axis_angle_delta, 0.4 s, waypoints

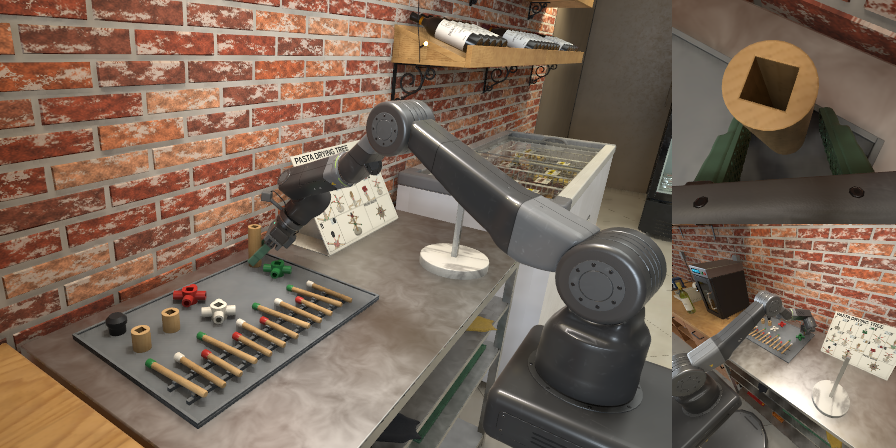R 867 -81 36, 54 37 -76, 57 -82 0, 52. Base. Camera 18 759 577, 54 -76 -35, -81 -59 5

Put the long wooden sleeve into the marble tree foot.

position: 0.0 0.0 0.1; rotation: 0.03 0.94 -0.35 0.4; gripper: 0.0
base: 0.0 0.0 0.0
